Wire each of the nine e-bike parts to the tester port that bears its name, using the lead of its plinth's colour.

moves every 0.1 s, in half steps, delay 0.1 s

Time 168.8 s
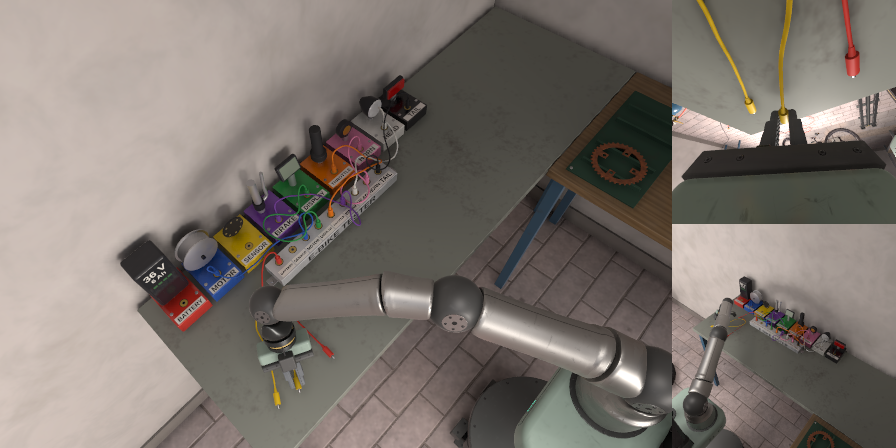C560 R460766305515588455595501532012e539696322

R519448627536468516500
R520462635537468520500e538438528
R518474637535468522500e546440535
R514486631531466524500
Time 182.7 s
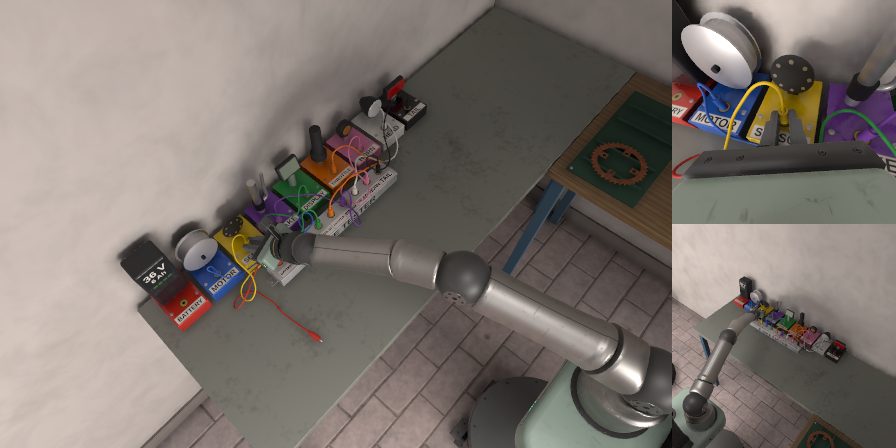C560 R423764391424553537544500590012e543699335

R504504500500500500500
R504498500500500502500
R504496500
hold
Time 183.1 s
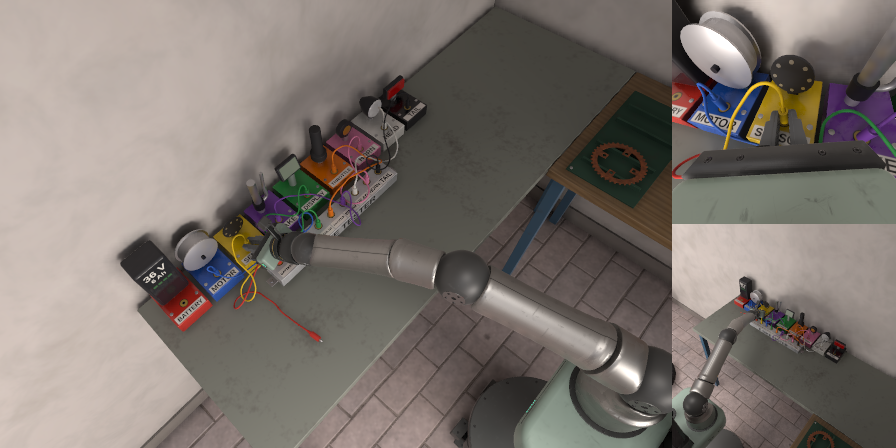C560 R423764391424554537544500590012e544698334

hold
R502498500500500500500
hold
hold
hold
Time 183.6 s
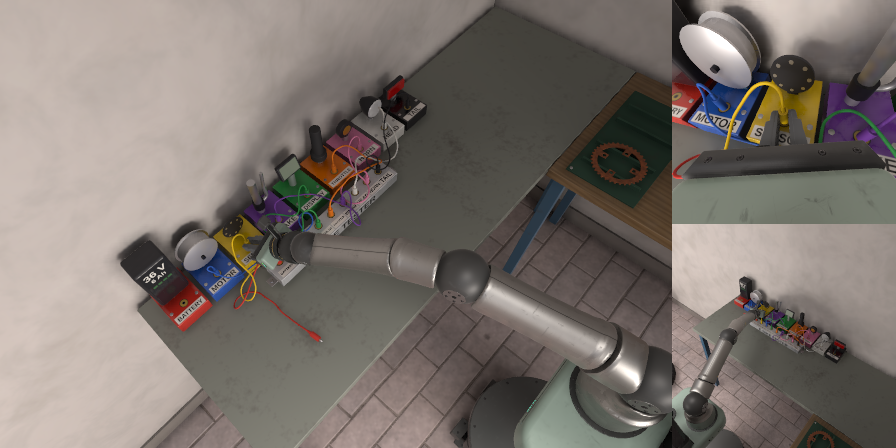C560 R423764391425554537544500590012e544699335

R500500500500500500500
hold
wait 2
R500500500500500500500
hold
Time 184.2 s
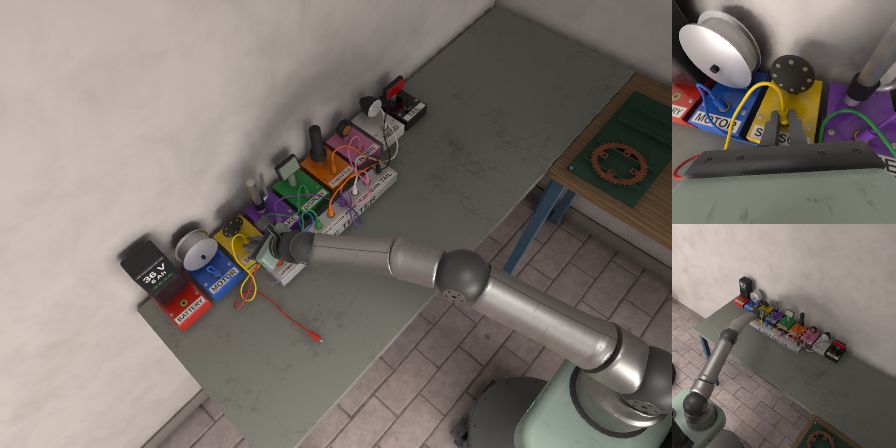C560 R423764391425555537544500590012e544699335

hold
hold
R500500500500500500516
hold
hold
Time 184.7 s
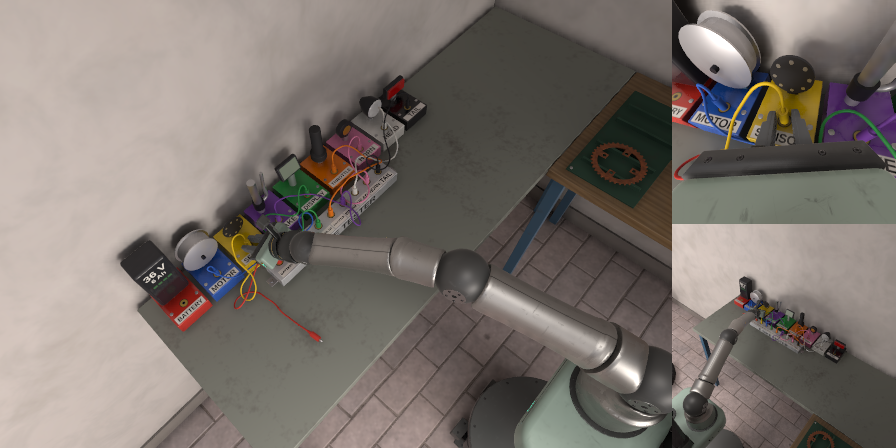C560 R423764391425555537544500590028e544699335

hold
R502498500500500502500
R513474494503500506500
R529446488
R554420483
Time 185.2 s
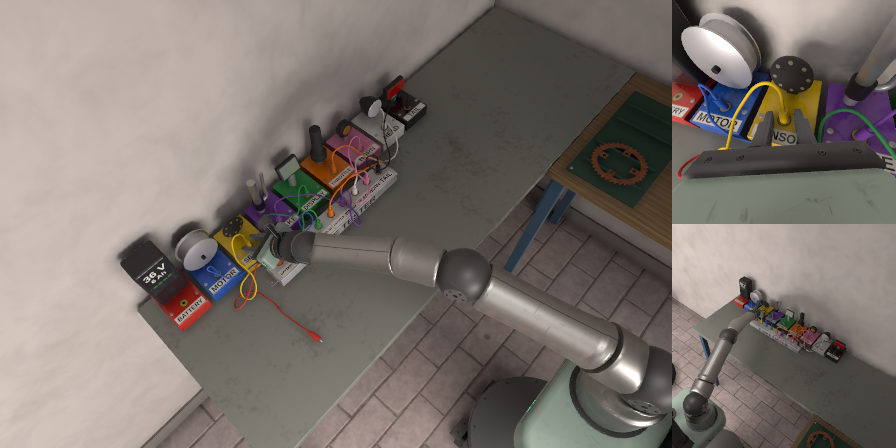C560 R424762391424554537544500590028e544695334

R574410481500502500500
R590408481500504498500
R601416486497506494500
R608426495492506487500
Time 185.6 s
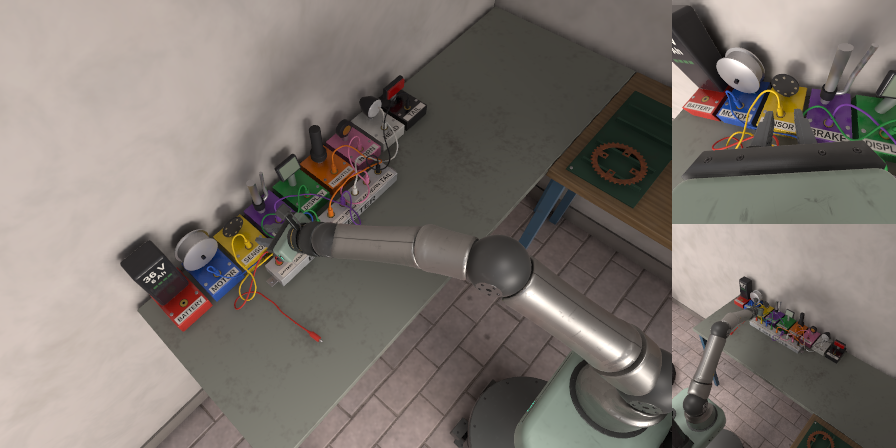C560 R440744387425553538545500589028e555670327

R613434499487508477500
R615438502485508474500
R618440506483510472500
R623444515480512470500
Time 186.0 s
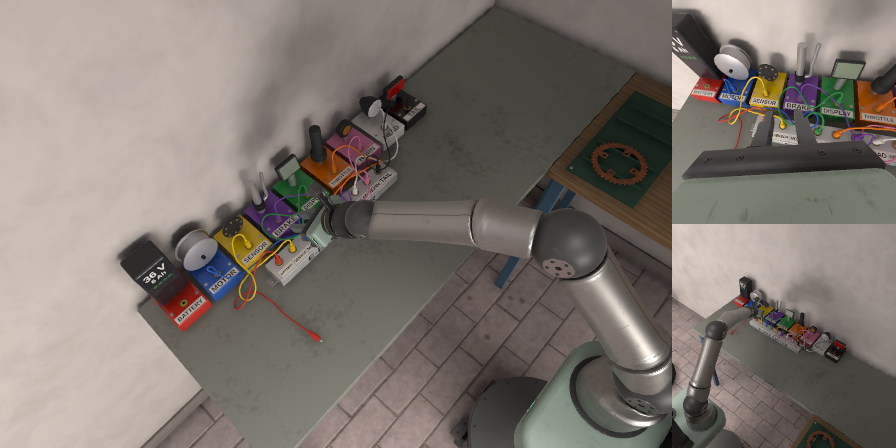C560 R464728386435566538550500586028e575651327

R623448521480512468500
R622452530478514466500
R619456538476518467500
R611464553469520463500
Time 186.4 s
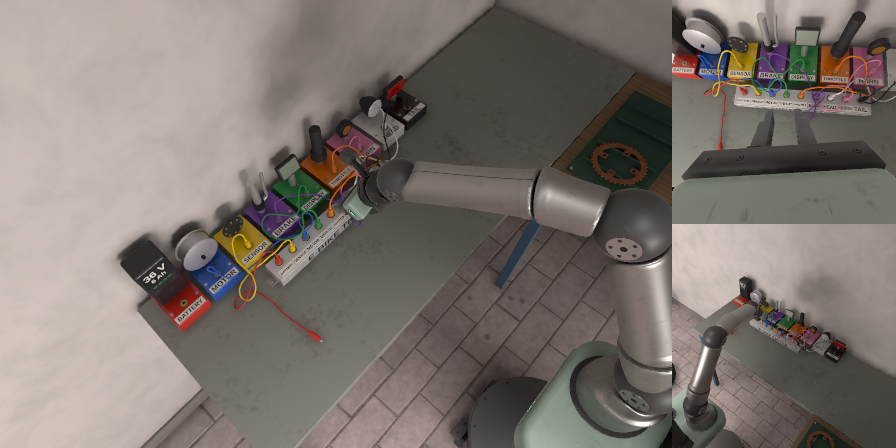C560 R492717391456584532559500581028e592642328

R598474565465520460500
R558494562470514467500
R513506545479506478500
R497508525491502489500
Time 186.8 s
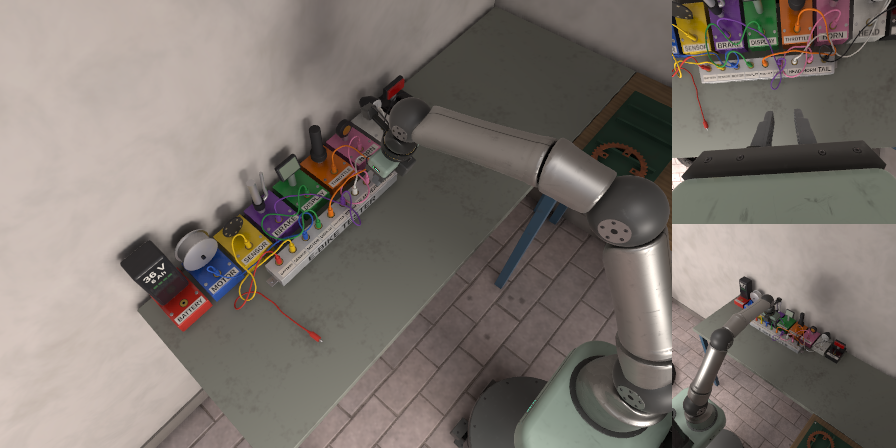C560 R511711403482597516569500572028e591646336

R497506510498502496500
hold
R500500500
R500500500
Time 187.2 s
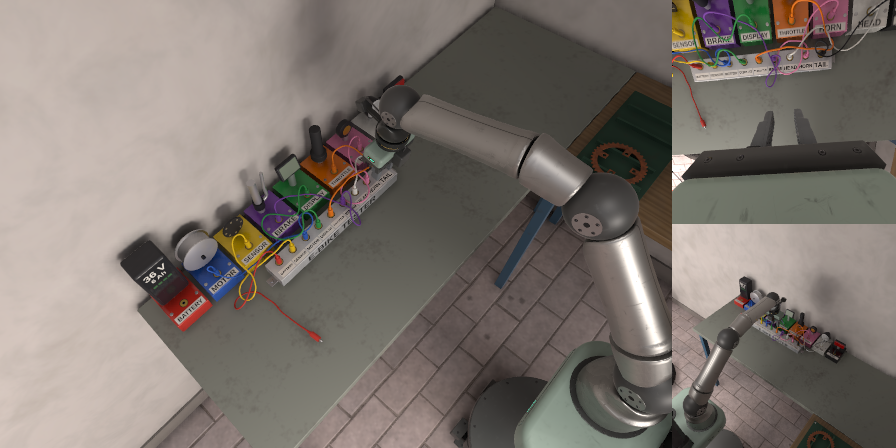C560 R511713406488598512570500571028e587651341

R500506500e502508502
R500520500e500522502
R500536500e500536502
R500546500e500542502
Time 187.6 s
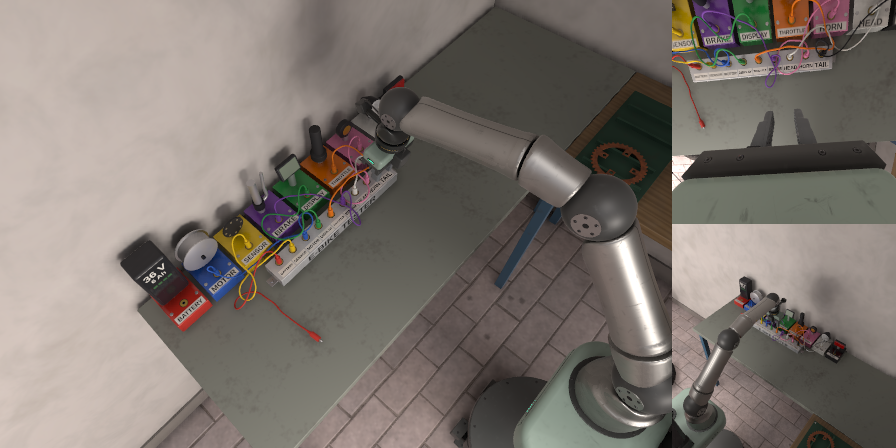C560 R511715406488598512570500571028e587653341

R500554502e500542502
R500548500e500540500
R500540500e500540500
R500538500e500540500
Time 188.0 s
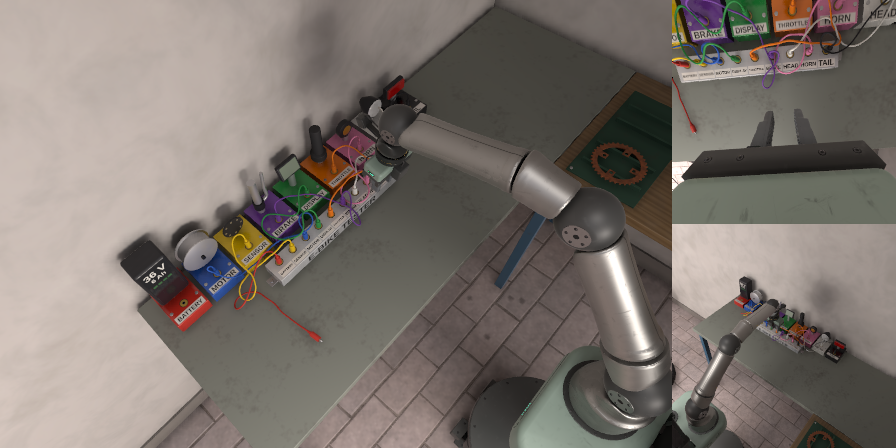C560 R511726406488598512570500571028e587663341

R500538500e500540500
R500540500e500542500
R500540500e500542500
R500538500e500542500
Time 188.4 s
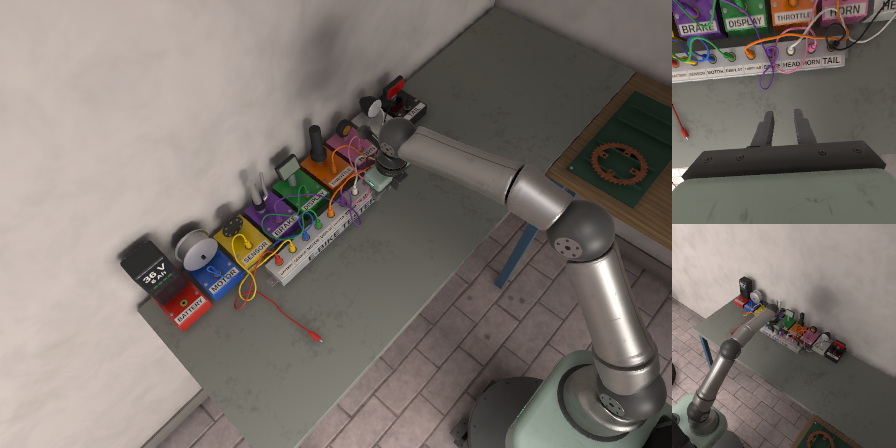C560 R511735406488598512570500571028e587672341

R500528500e500540500
R500512500e500524500
Re498506500
hold
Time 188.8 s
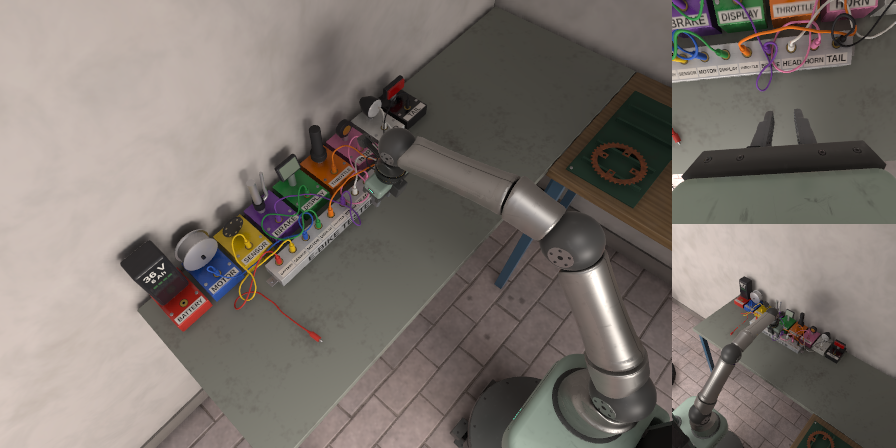C560 R511741406488598512570500571028e587680341

hold
hold
hold
B500500506
B500500518
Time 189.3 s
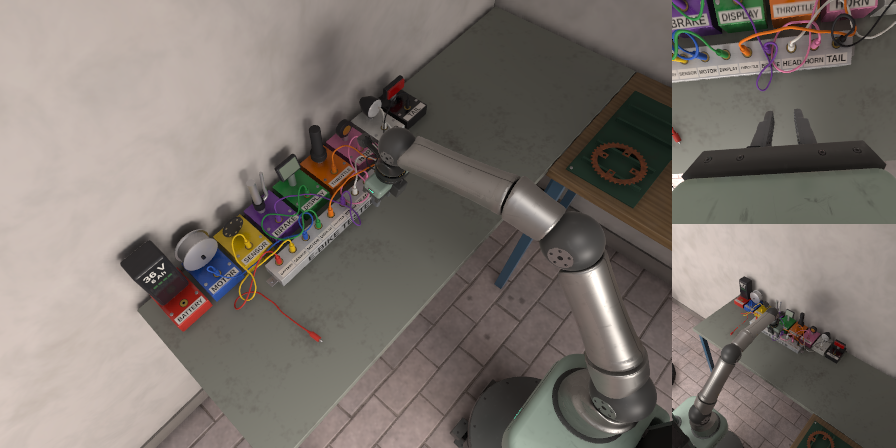C560 R511740406488598512570500571028e587679341

B500500533
B500500546
B500500557
B500500565
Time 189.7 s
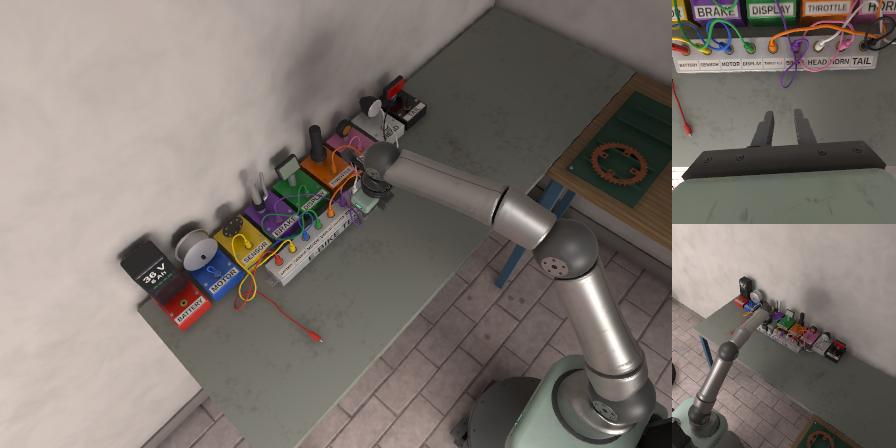C560 R500740395487598511564500577028e582679337

B500500569
B500500571
B500500569
B500500564
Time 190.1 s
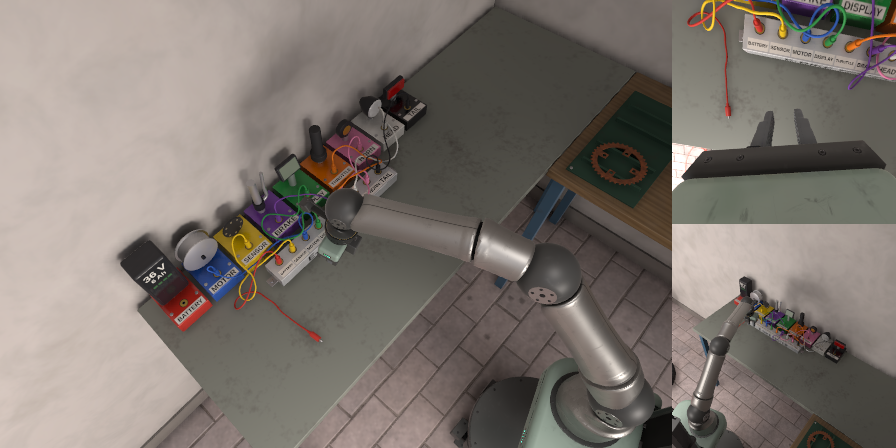C560 R481740365485598508546500589028e573679325

B500500556
B500500546
B500500533
B500500518
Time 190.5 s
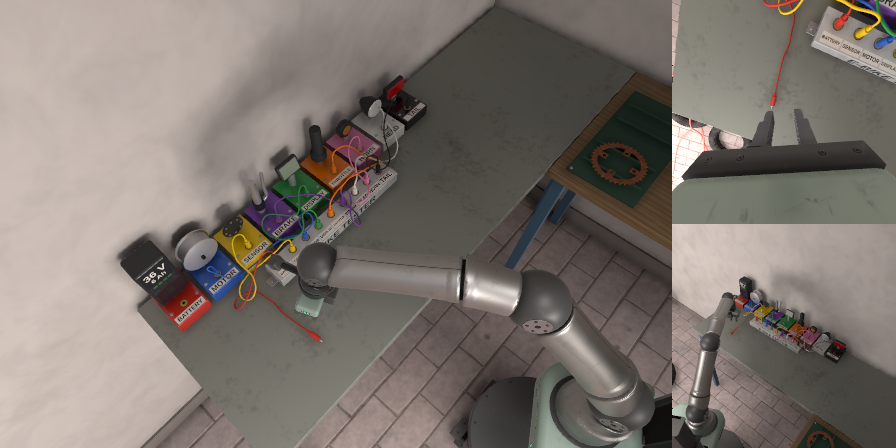C560 R469740337484598505530500595028e567679314

hold
hold
hold
hold
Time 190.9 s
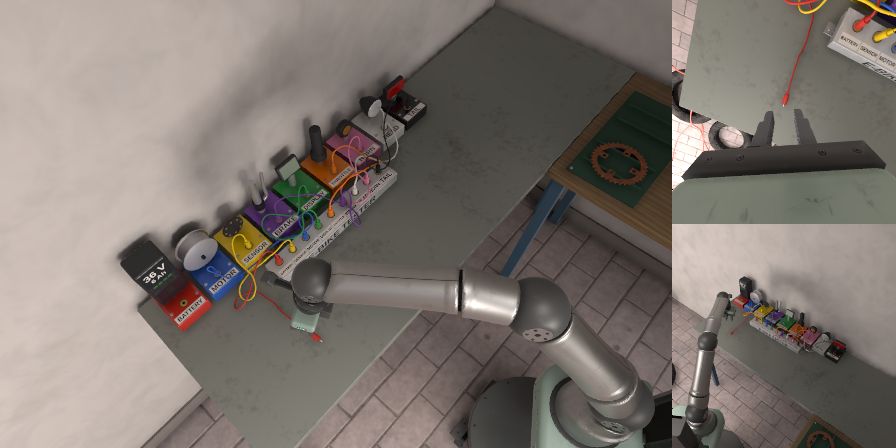C560 R468740331483598505527500596028e566679312

hold
R500502500503480496506
R500504500505458489500
R498512502504438483500
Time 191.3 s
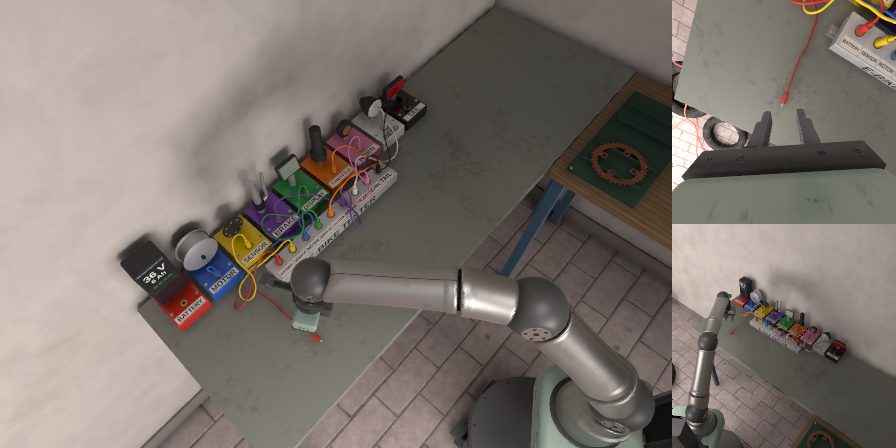C560 R468741331485599505516498599034e566680312

R498520504504422481500
R498528502502414482500
R498532502498414484500
R498538502492414485500
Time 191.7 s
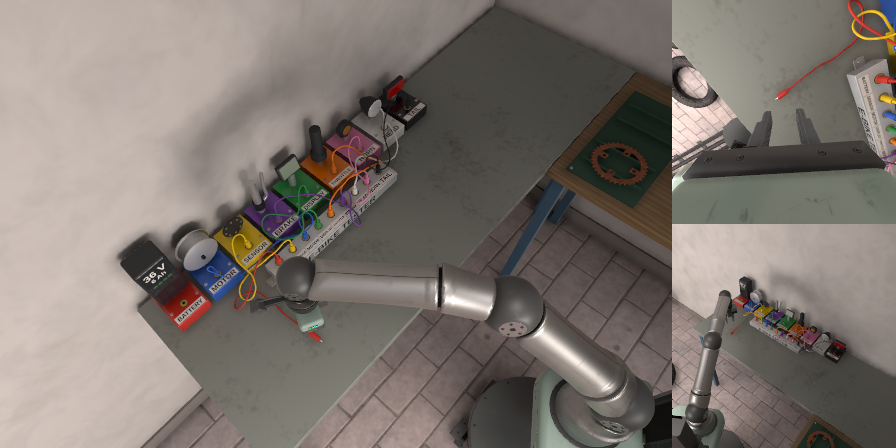C560 R467745332497600501458498591034e559687316

R500542504488414487500
R498546504485414492500
R498546502481414494500
R498546502479414496500
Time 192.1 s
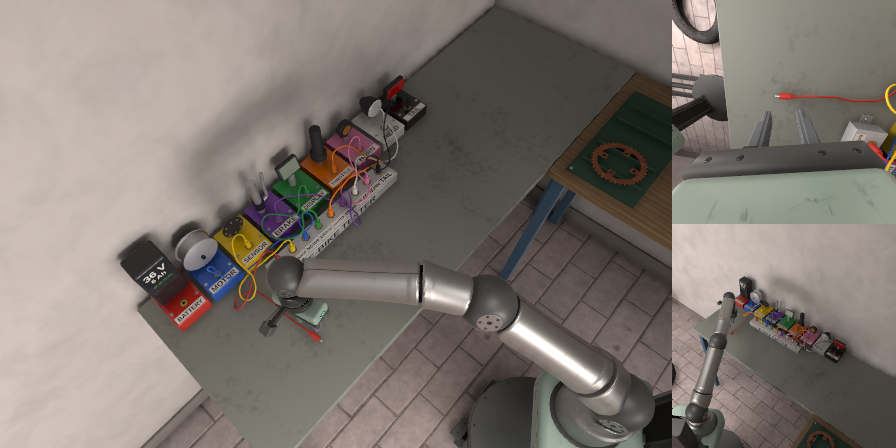C560 R467755333508599493411510545034e553697321

R500544502476414501500
R500542502472416505500
R498540500473420507500
R500530500475432509500
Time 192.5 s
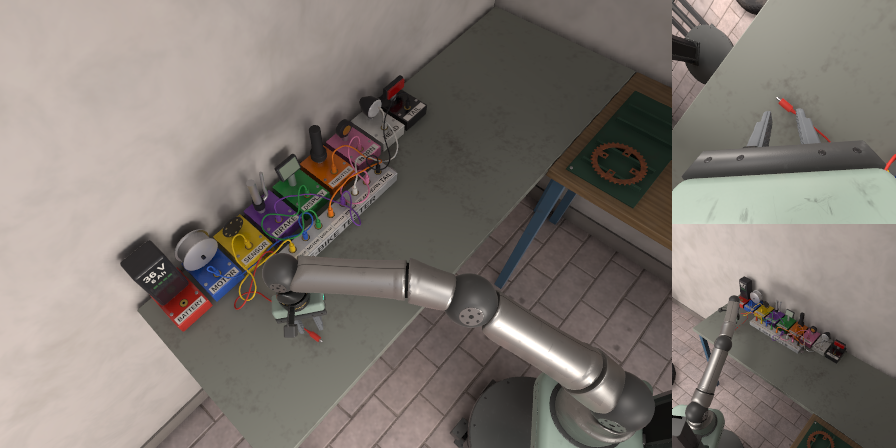C560 R467764333515597481403511480034e548708327

R500522500479448511500
R500512500487468508500
R500506500495484505500
R500504500498494502500
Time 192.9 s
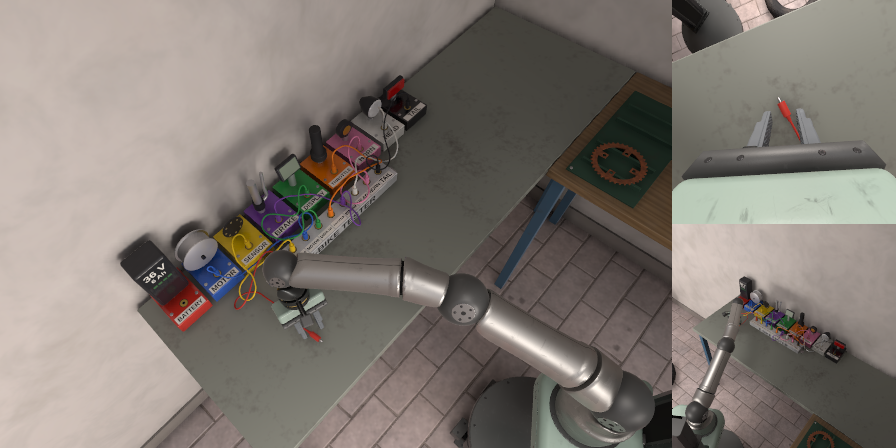C560 R467769333516595474415501448034e546715330

hold
hold
hold
R498510500498500498500
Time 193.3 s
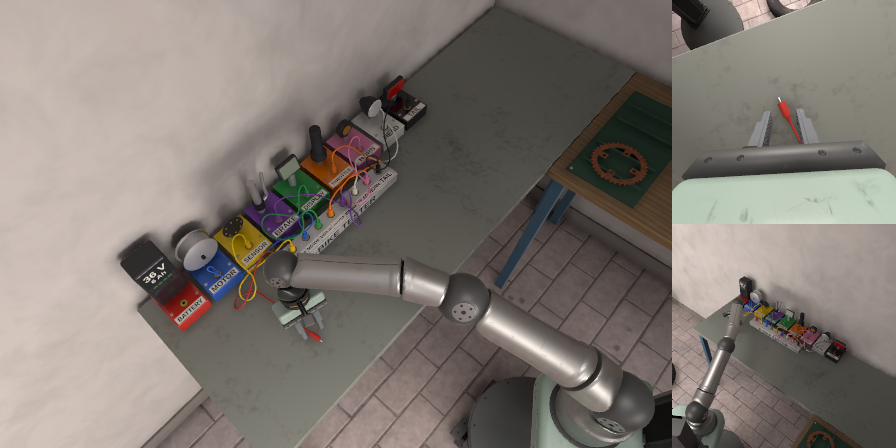C560 R467769333516595474415500447034e546715330

R498524498494502497500
R498530498493502495500
R500528500493500495500
R500522500496500497500
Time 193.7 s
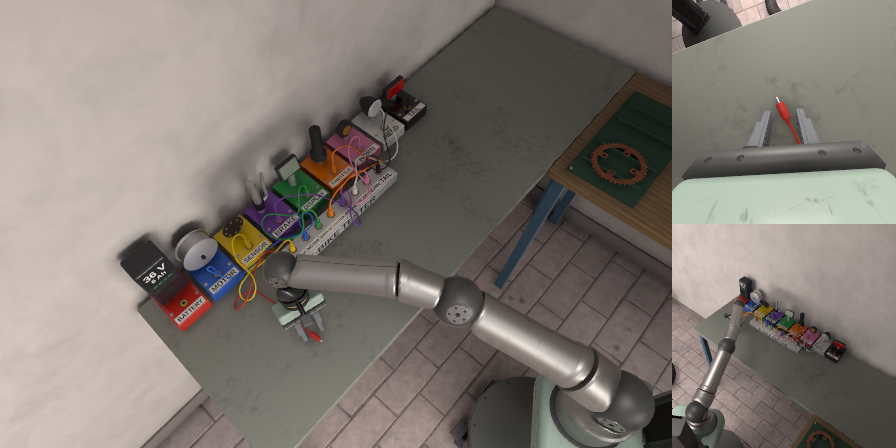C560 R466774333519594470415500447034e544719330

R500512500498500498500
hold
hold
hold
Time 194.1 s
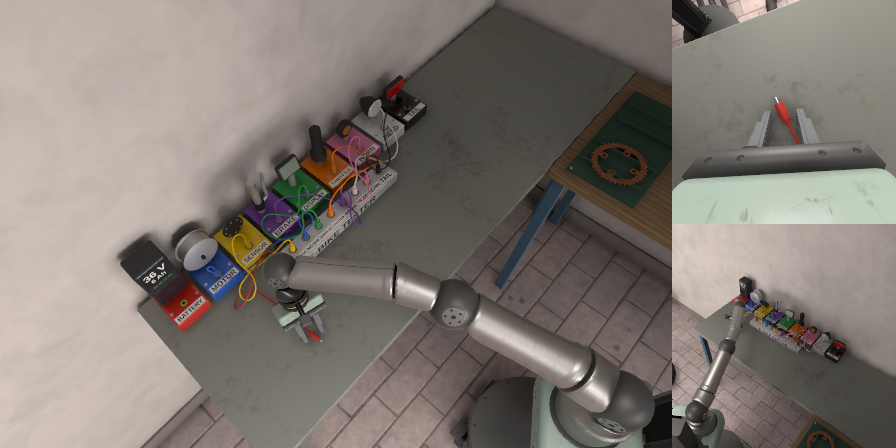C560 R466776333520593468415500447034e543722330

R500500500500500500466
hold
hold
hold
hold
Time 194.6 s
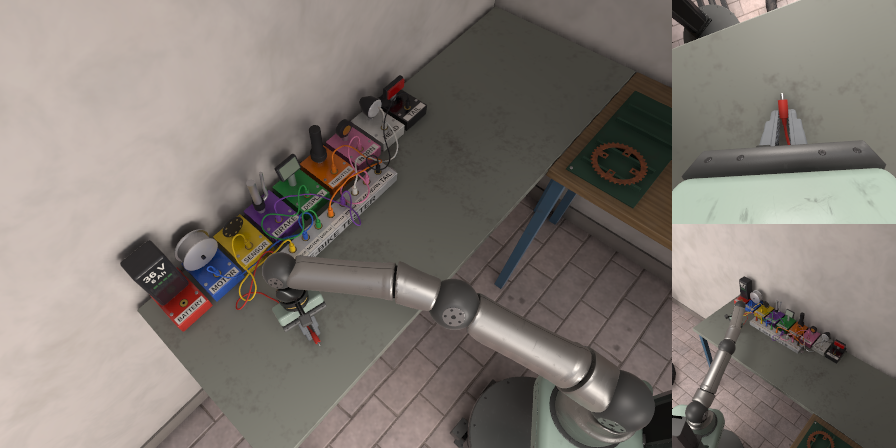C560 R466776333520593468415500447012e543722330

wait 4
Re497494488
Re494488481
Re494488481
Re494490483
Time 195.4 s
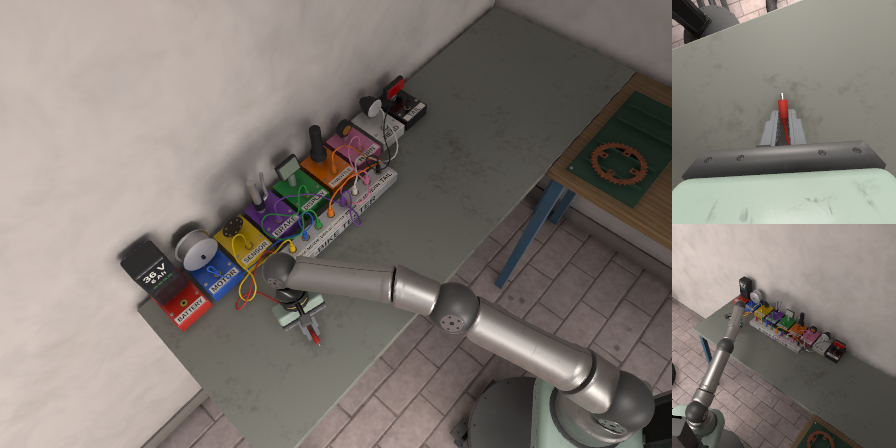C560 R466776333520593468415500447012e542721328

Re494494483
Re494494481
Re494494481
Re494496481
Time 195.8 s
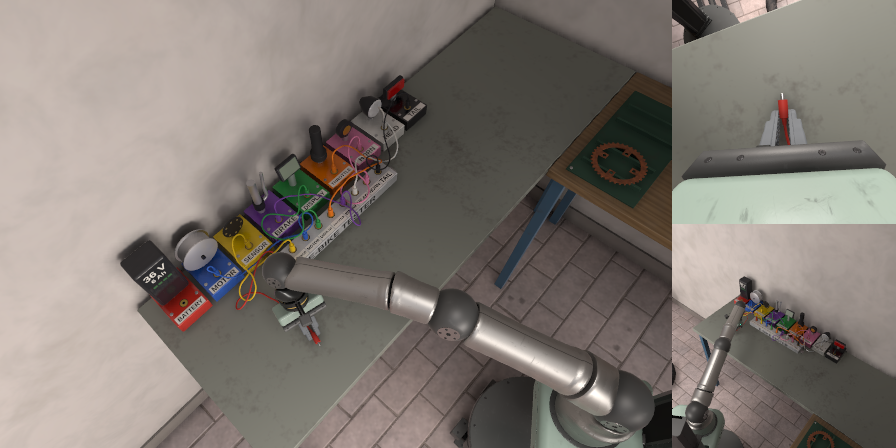C560 R466776333520593468415500447012e541720324

R496488500504500503500
R492468503515500508500
R484454504526500515500
R472450505535500522500
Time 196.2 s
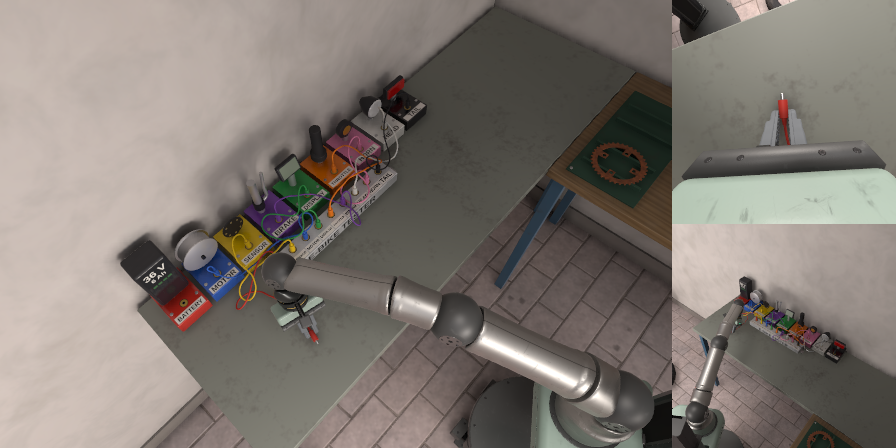C560 R465772333516596475415500447012e541715320

R461452511541500525500e518434446
R449454514544500527500
R439460515546500527500
R432464518546500527500
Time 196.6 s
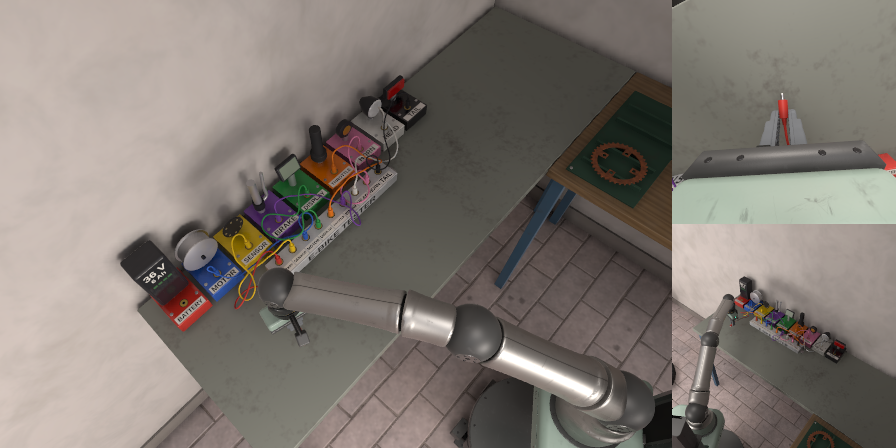C560 R456761336497600506415500447012e545702310

R425468517544498529500
R420472520544496529500
R418476520542492529500
R418482518540486527500
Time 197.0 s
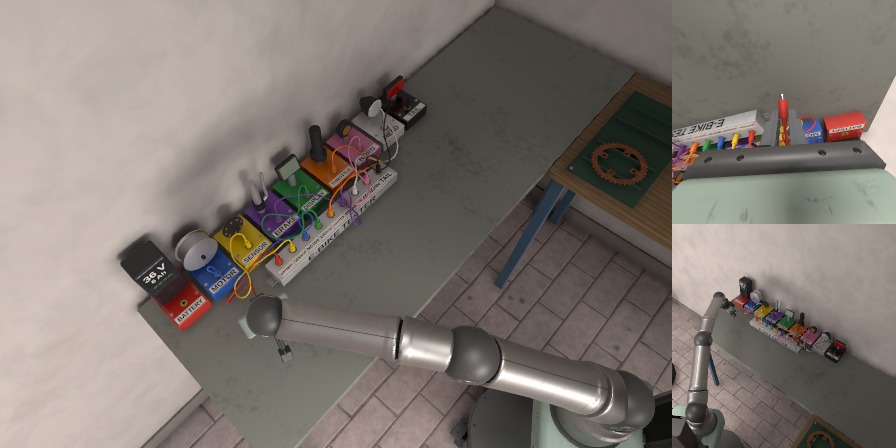C560 R439754340476590537416500446012e542703300

R420486520538478528500
R422490519536474528500
R426494519534472530500
R425498517530472531500
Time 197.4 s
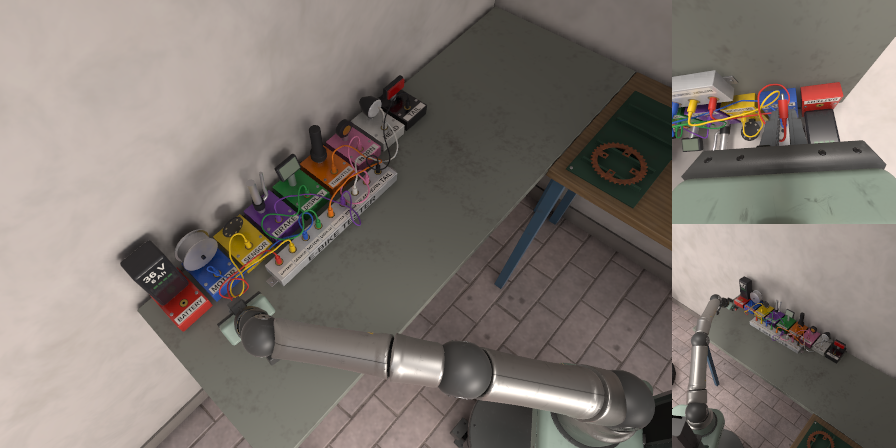C560 R422751344451569554426500433012e539707295

R427500517528470531500
R432504518528470533500
R435506516526472535500
R437512516523472538500
